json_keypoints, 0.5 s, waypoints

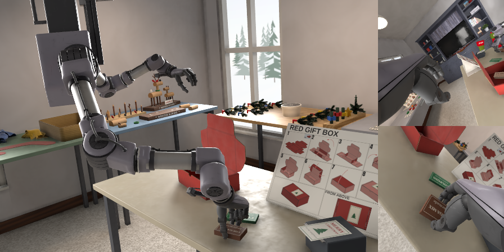R 428 -530 803, 0 0 -100, 69 72 0, 50, tips 15 11 124, 23 76 125, 5 76 125, -12 41 58, -27 38 53. L 526 315 1127, 33 -49 -81, -45 67 -59, 45, tips 15 -17 124, 23 -77 125, 5 -77 125, -11 -40 66, -27 -37 59. Base. Camera 132 -1487 1366, 20 95 -23, 97 -22 -9
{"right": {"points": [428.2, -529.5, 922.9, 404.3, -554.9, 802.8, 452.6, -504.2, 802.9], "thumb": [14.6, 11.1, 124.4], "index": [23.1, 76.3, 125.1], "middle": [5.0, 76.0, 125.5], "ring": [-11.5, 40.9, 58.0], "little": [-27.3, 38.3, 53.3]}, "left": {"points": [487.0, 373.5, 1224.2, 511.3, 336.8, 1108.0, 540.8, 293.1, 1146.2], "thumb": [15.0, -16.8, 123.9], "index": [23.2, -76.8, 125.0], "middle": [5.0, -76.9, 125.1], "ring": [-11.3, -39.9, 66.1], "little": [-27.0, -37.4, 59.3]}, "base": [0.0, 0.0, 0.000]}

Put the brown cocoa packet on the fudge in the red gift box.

{"right": {"points": [428.1, -529.3, 995.0, 409.0, -549.5, 874.9, 447.2, -508.8, 875.0], "thumb": [15.7, 22.6, 123.7], "index": [22.2, 70.1, 124.2], "middle": [5.0, 68.8, 123.3], "ring": [-11.5, 41.9, 56.0], "little": [-27.3, 39.3, 51.3]}, "left": {"points": [486.7, 372.9, 1224.1, 511.4, 336.9, 1107.7, 540.8, 293.0, 1145.7], "thumb": [14.9, -16.9, 123.9], "index": [23.3, -76.9, 125.0], "middle": [5.0, -77.1, 125.0], "ring": [-11.3, -40.2, 66.5], "little": [-27.3, -37.3, 59.4]}, "base": [-0.1, -0.3, 0.000]}
